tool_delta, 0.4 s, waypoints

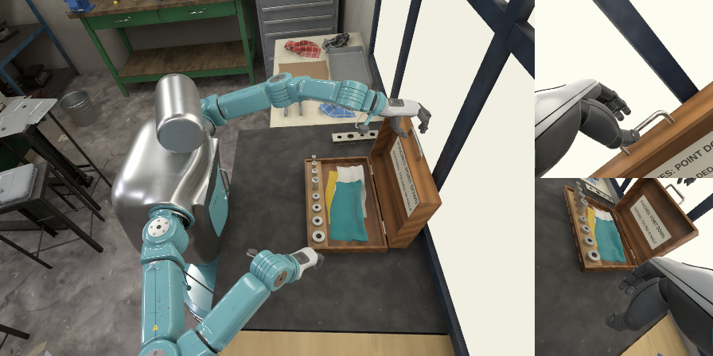R 0 852 351, 0 100 0, 80 0 60, 49, tips 15 15 125, 21 78 126, 4 79 126. L 342 650 667, 45 89 -3, -89 45 4, 30, tips 16 -24 125, 21 -69 125, 4 -69 125. Base. Camera 1005, -9 77 63, 99 12 0

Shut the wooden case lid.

R500499500500500500499t500500500i500500500m500500500 L500499504500500500501t500500500i500499500 B500500500
